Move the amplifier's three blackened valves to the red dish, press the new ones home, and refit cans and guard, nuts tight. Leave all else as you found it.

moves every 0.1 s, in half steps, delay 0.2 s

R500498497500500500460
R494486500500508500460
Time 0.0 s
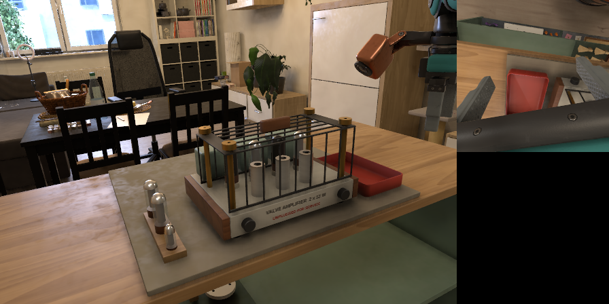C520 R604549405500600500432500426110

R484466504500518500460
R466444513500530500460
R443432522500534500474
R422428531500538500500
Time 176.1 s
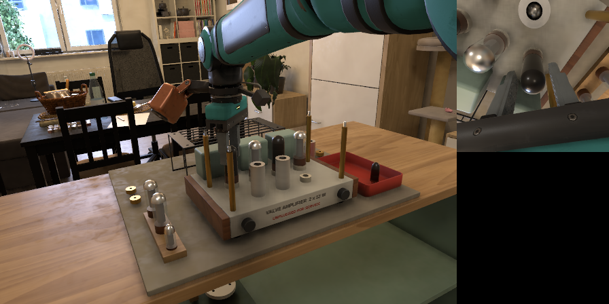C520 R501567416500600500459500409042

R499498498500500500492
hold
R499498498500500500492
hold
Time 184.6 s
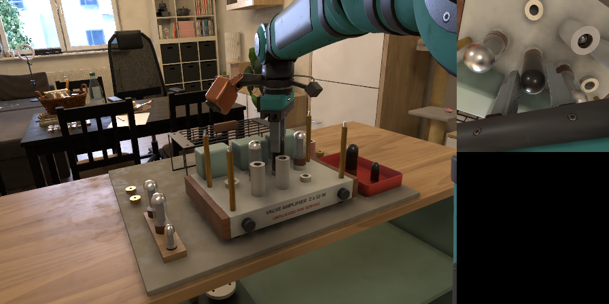C520 R529567430500600500459500409029

hold
R501494497500500500492
R501486497
R501472497500504500500
R500456496502510499500
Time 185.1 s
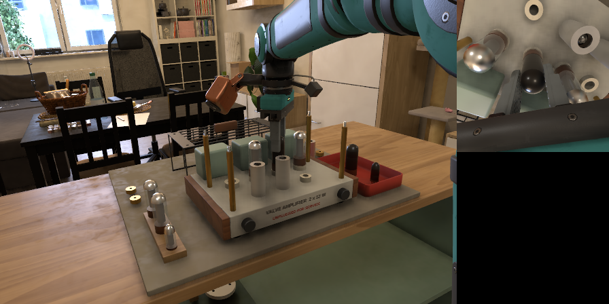C520 R529567430500600500459500409029

R501430497502514499500
R501406497502516499500
R509392505500518500500
R519378510500518500500
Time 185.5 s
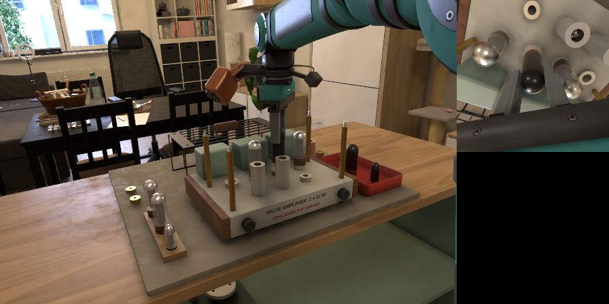C520 R529558429500600500454500411029

R537372521500520500500
R557378534500520500500
R578398550500520500500
R598422562499518498500
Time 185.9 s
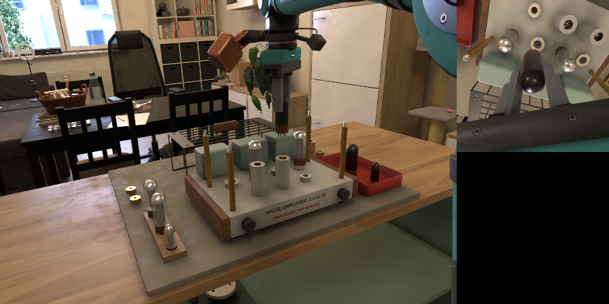C520 R534539433500600500445500417029

R611450572499518498500
R619474574499518498500
R620494576502520499500
R622514576502520499500
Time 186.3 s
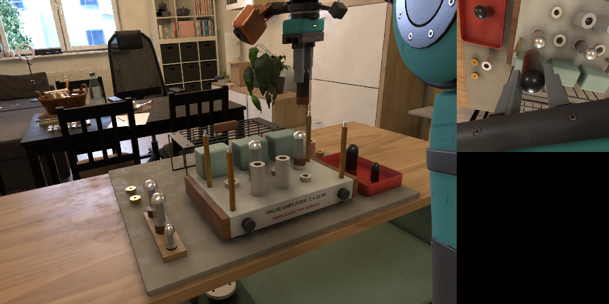C520 R549529443499600500436499423029

R617534574502518499500
R609556568501518499500
R592578558500518497500
R572598543501518499500
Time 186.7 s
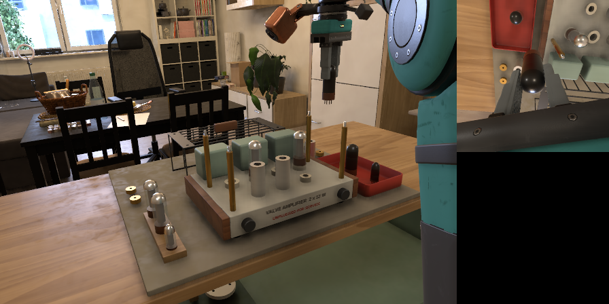C520 R568533456499600500429500430029

R552604529500518500500
R529596515500520500500
R516570506500516500500
hold
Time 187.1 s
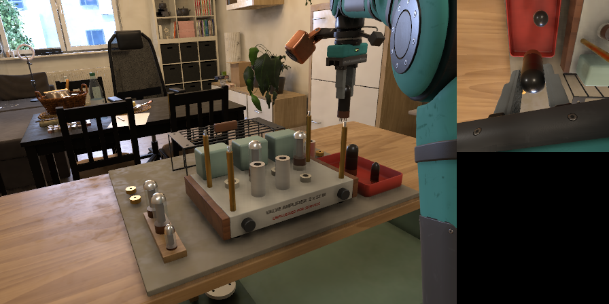C520 R578549462500600500422499438029

R501514498
hold
hold
hold
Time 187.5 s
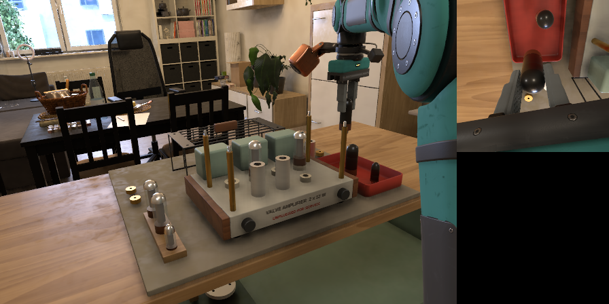C520 R579555462500600500419500441029

R500522497
R500550497
R498584499
R500602497
R500600497
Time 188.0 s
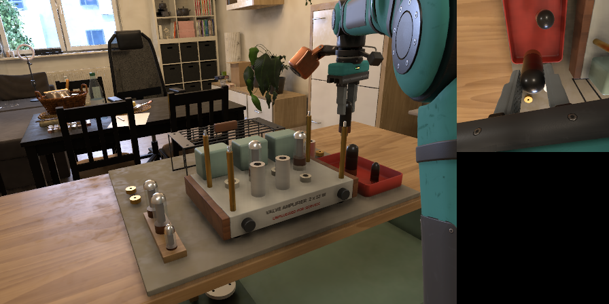C520 R579559463500600500419500441029

R500586497
R500564497
R500546497
R500532497
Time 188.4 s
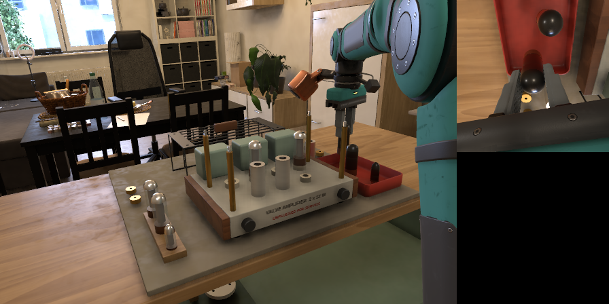C520 R578575463500600500419500441029

R501520498
R501512498
hold
hold
